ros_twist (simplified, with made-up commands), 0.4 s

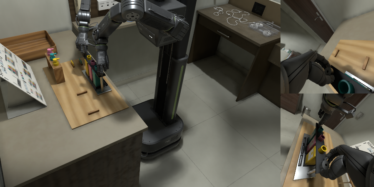R 463 -135 955, 0 0 -100, 57 82 0, 23, tips 12 21 105, 20 57 105, 5 56 105, -8 34 55, -18 33 50. L 462 89 952, 0 0 -100, -39 -92 0, 20, tips 14 -23 104, 19 -55 105, 5 -56 104, -8 -34 55, -18 -33 50. Base. Camera 818 1045 1698, -41 -63 -66, -86 51 4

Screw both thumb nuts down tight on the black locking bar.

right_twist: {linear: {x: -0.002, y: 0.001, z: -0.001}, angular: {x: 0.01, y: 0.01, z: -1.23}}
right_gripper: {position: 0.003}
right_thumb: {thumb_x: 0.005, thumb_y: 0.031, thumb_z: -0.013}
right_index: {index_x: -0.002, index_y: -0.019, index_z: -0.006}
right_middle: {middle_x: 0.000, middle_y: -0.017, middle_z: -0.006}
right_ring: {ring_x: 0.000, ring_y: 0.000, ring_z: -0.006}
right_little: {little_x: 0.000, little_y: 0.000, little_z: -0.006}
left_twist: {linear: {x: 0.002, y: -0.002, z: 0.000}, angular: {x: -0.01, y: 0.01, z: -1.79}}
left_gripper: {position: 0.002}
left_thumb: {thumb_x: 0.003, thumb_y: -0.031, thumb_z: -0.017}
left_index: {index_x: -0.001, index_y: 0.019, index_z: -0.006}
left_middle: {middle_x: 0.000, middle_y: 0.017, middle_z: -0.008}
left_ring: {ring_x: 0.000, ring_y: 0.000, ring_z: -0.006}
left_little: {little_x: 0.002, little_y: -0.001, little_z: -0.005}
cmd_vel: {linear: {x: 0.000, y: 0.000}, angular: {z: 0.000}}
